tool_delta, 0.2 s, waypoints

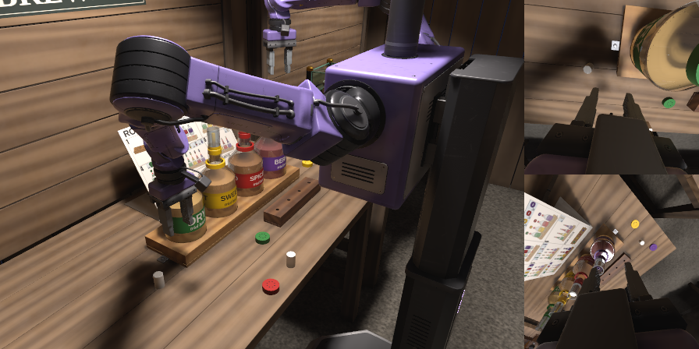R 52 289 1280, 0 100 0, 95 0 32, 47. L -203 525 754, 0 100 1, 64 -1 77, 47. Base. Camera 671, -1 46 89, 100 1 0

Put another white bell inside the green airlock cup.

R500500500500500500500 L509445553501500487500 B500500500
